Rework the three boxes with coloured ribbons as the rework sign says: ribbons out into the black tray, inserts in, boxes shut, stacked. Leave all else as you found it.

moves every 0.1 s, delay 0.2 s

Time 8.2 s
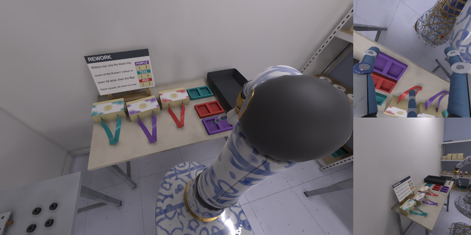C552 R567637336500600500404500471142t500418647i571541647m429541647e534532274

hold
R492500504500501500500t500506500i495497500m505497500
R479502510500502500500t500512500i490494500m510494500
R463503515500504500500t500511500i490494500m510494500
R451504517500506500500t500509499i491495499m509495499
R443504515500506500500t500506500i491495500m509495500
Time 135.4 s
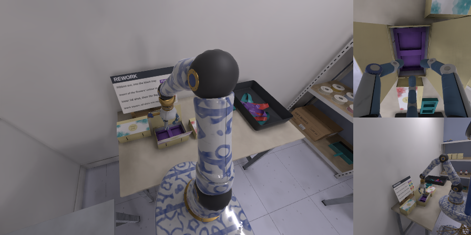C552 R492658364501600504520496598042t500471646i525514646m475515647e520541308

R500467502499501499500t500488500i511506500m490505500
R497456512493509497500t500484500i515508500m485508500
R493456524487518494500t500482500i516509500m484509500
R490467533482524491500t500482500i516510500m483509500
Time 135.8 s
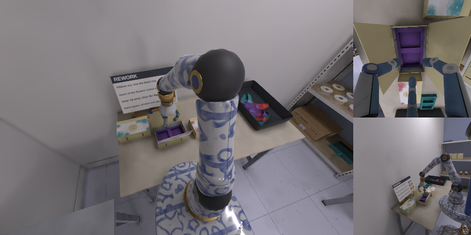C551 R492649365502600502522497597057t500463646i531518646m469518647e521539304

R490481534481527490500i512507500
R492493528484522491500
R495500520489516493500m497502499
R497501510495509496500m499501500
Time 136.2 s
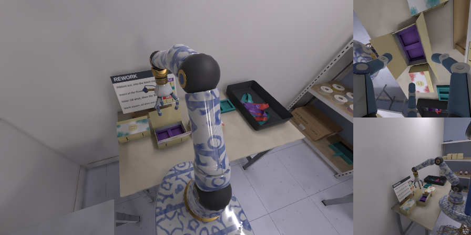C552 R489636376510597476555515582096t500443646i548528646m452527647e515548318

R499501504498503498500
hold
hold
hold
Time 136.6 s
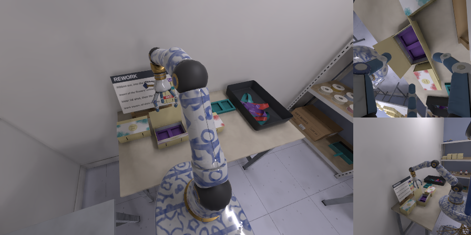C552 R488636380512594468565517574099t500442646i550529646m450529647e511557328

hold
R502514499500501500500
R505526496500502500500
R509528486500503500500
R513522473501503500500
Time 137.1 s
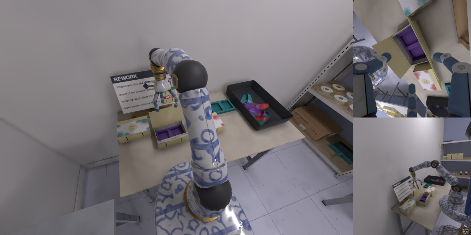C552 R488639380512594468565517574099t500442646i550529646m450529647e511558329

R516513460
R517506453
R517506451
R516509452
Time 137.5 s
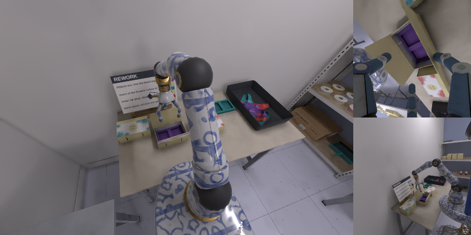C552 R493649369511594468567517572099t500442646i550529646m450529647e514552323

R514514456
R513519462
R508528477e503501503
R503535491
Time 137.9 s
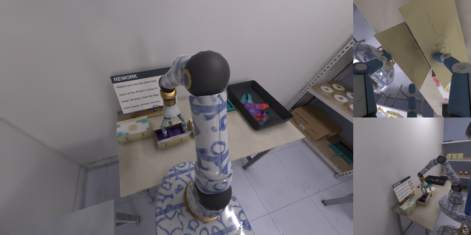C552 R500653349510594468567517572100t500442646i550529646m450529647e518543311

R499534501
R497528507
R495516517
R492507526
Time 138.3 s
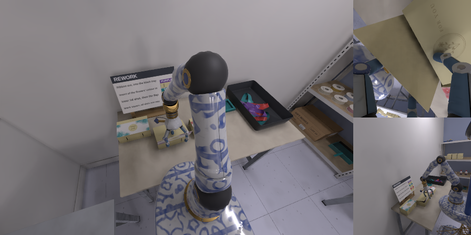C552 R501666343511594467567517572100t500442646i550529646m450529647e517546315

R489502531
R489502532i505503501
R490502528502500501500i507504501
R492503522505500502500i509506501
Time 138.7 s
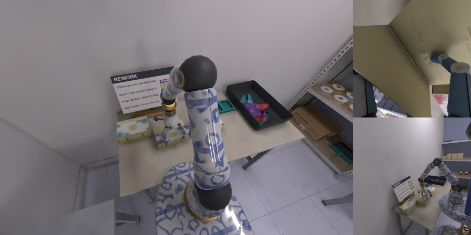C552 R498671353510594468567517572096t500442646i545526646m450529647e515552323

R496505512509500503500i511507500
R500507503512500504500i512507500
R501508499514500504500i514508500
R501508499514500504500i516509500
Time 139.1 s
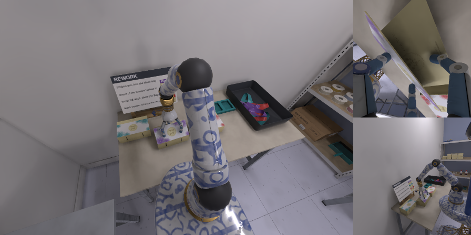C552 R495672362508596475567514573094t500442646i543525646m450529647e514554326

R500506500513500504500i516509499
R499504503511500504500i515509499
R497502508509500503500i506504499
R496501512507500503500i495497500
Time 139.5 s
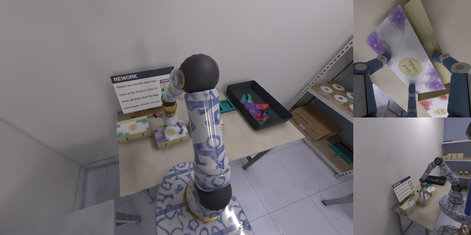C551 R495674362502600496566502575102t500442646i553531647m450529647e515548319

R496499512505500503500i491495500m504502500
R497496510504500502500i492495501m506502501
R500487501500500501500m506502501
R502477493497500500500m502500500
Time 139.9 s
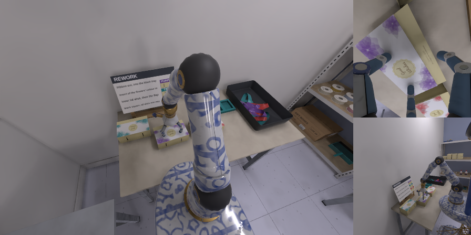C552 R494674366499600506567496574106t500442646i555532646m446528646e515547317

R504474489495500499500
R503478489495499498500m499499500
R502487493496499499500
hold
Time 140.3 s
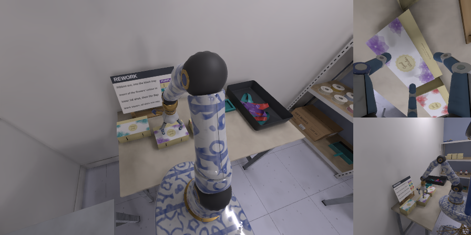C552 R495666365499600503567498574100t500442646i551529647m451530647e517544312

hold
hold
hold
R486500504500494500500t500505500i495498500m505497500
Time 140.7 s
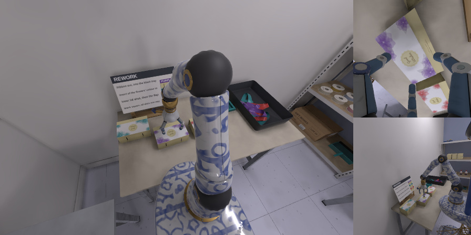C552 R495663363500600500566500575100t500442646i551529647m450529647e518543310

R470499508499487500500t500511500i491495500m510494500
R455499512498480500500t500511500i490494500m510494500
R445499515497475500500t500508500i490494500m510494500
R440499517497473501500t500506500i490494500m510494500e480524527
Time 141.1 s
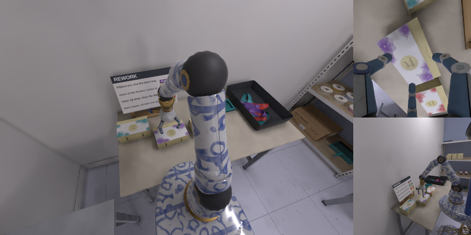C552 R489663364500600499559501581091t500447646i547527647m454527647e516544312

R439499517497472501500t500510500i490494500m510494500e479527527
R440498517498472502500t500511500i490494500m509495500
R439499516498472502500t500506500i495497500m505497500
R441499516497473502500t500505500i496498500m503498500
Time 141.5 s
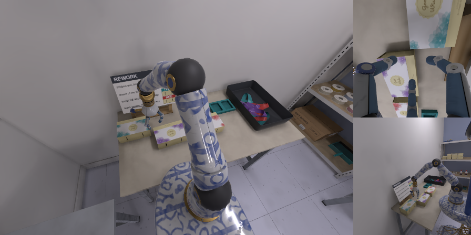C552 R464662371502600494524505597066t500457647i535520647m466520647e507554323

R445499516497475502500i496498499m504498499
R457499513499480502500t500507498i491495497m509495497
R470499509500486502500t500501500i498499500m502499500
R485499504500493501500i502501501m498501501
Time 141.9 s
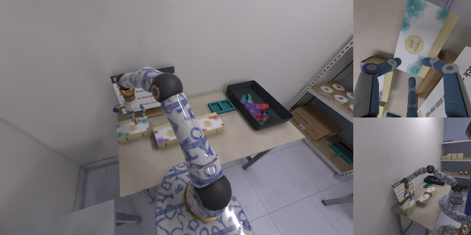C552 R439662378503599490484510598051t500466647i529517647m471516647e493571332

hold
hold
hold
hold
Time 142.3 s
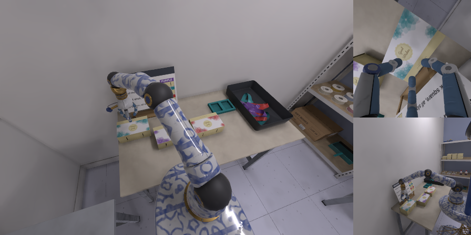C552 R431662380504599490471511595048t500467646i527516647m473516647e487579334

R499512503
R498525504
R497530504
R498526503
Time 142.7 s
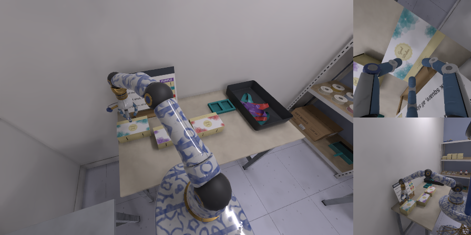C552 R431663381503599490471511595049t500467646i528516647m472516647e487580334

R500519500
R502512494
R505505484
R508505473
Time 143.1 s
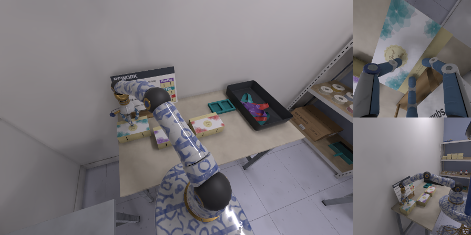C552 R430675382504599490471511595049t500467646i528516647m472516646e485586336

R511505464m498498501
R513504459i502498500m497497501
R514504457i502497500
R514504457m496497501e511477488
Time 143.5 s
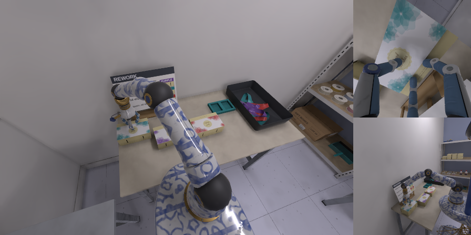C552 R433675373503600492471509595050t500467646i527519646m474519646e488576333

R513504457i502497501
R514504458m495497502
R513504457m494497502
R513504457i503498501
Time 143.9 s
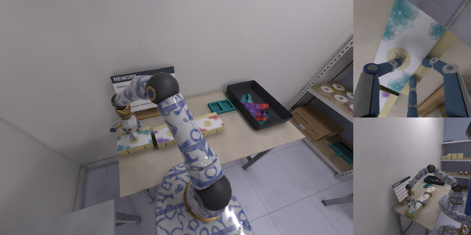C552 R438675356503600492471509595049t500467646i528517646m474517645e492564326

R513504460
R512503464m494498502
R508498477
R503492490i504499502m493499503
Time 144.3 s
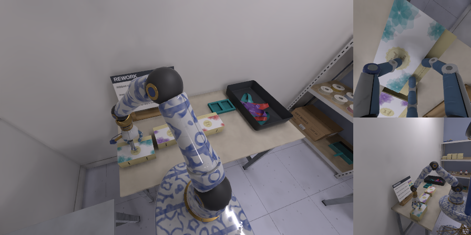C552 R443675339502600492471509595048t500467646i527516646m473516646e495556319

R501492499i501501500
Ri499502500m502502500
Rm504502498
Rm505502498
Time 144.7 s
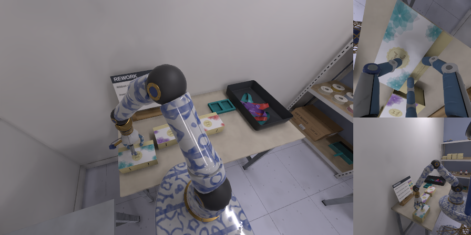C552 R445672333503599490471510595053t500467646i531515647m467515648e496553315

R500498499500499500500
R499488499m501500500
R496479498499497499500
R483479495495488495500
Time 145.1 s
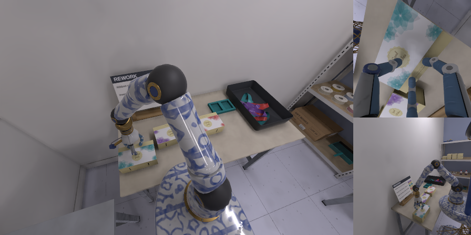C552 R446672333503599490470511595051t500467646i529517647m471517647e497553315

R469486491492479492500
R462492489490476491500
R465494488490477492500
R473496490492481493500
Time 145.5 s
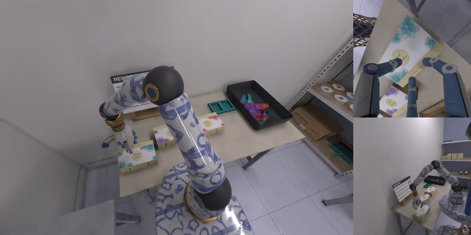C552 R439664331511598485456518588051t500467646i529517647m471516647e493555316

R481498493495487495500
R490499496497493498500
hold
R500500500500500500500
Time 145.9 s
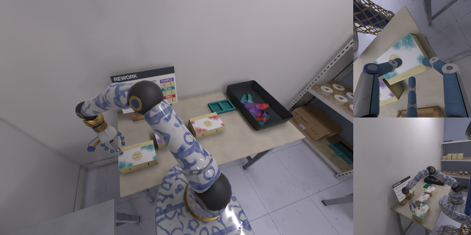C552 R427662327527594479437534570051t500467646i529517647m471516647e481567319

hold
hold
hold
R501512501
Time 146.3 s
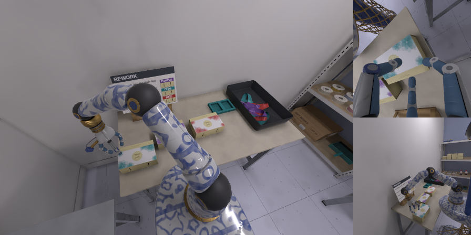C552 R426662327528594479436535568051t500467646i529517647m471516647e479568319

R500523502500501500500
R500527502
R500524501500501500500
R501518500
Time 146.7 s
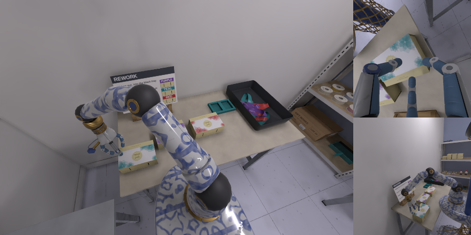C552 R426667327528594478436535569051t500467646i529517647m471516647e478571320

R500513500
R500508500
Rm499503502
Rm498505502
